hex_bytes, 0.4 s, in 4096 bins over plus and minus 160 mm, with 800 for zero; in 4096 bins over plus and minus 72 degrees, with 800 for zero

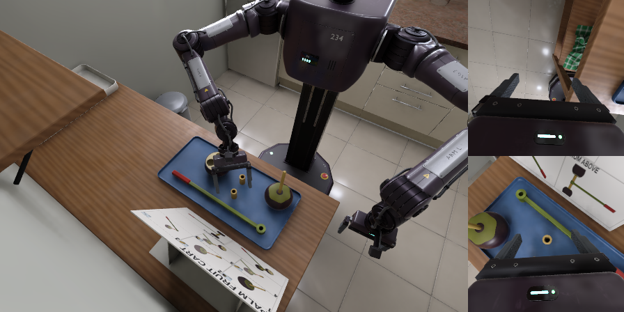R -24 801 435, 10 82 -56, -99 0 -17, 103. L 371 821 255, 0 100 0, -86 0 50, 110. Base. Camera 881, -2 82 58, 100 3 0

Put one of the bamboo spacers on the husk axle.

6FC81596F7FB8007FC9D6800800800800800800000800800800
